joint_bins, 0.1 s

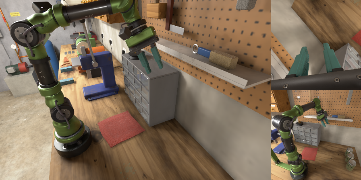R joints -10 -5 -24 88 -48 91 -93, 351 -170 397, 26 -38 -89, -74 51 -44, 35. Camera 120 -578 595, 31 80 -52, 92 -39 -5

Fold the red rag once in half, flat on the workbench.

129 124 129 144 132 122 145 94
